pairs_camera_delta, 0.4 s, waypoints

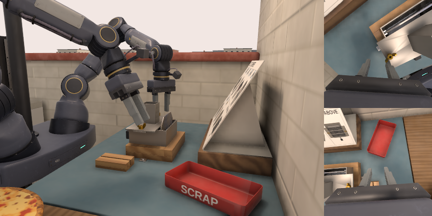R -54 27 629, 44 89 5, -29 19 -94, 36. L -3 5 975, -1 98 20, -80 11 -60, 44. Camera 1154, 1 -98 -20

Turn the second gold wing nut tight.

R: position x=+0 y=+0 z=+0 | L: position x=+30 y=+5 z=-23 rotation rx=+0.1 ry=-0.1 rz=-0.2 grip=-1
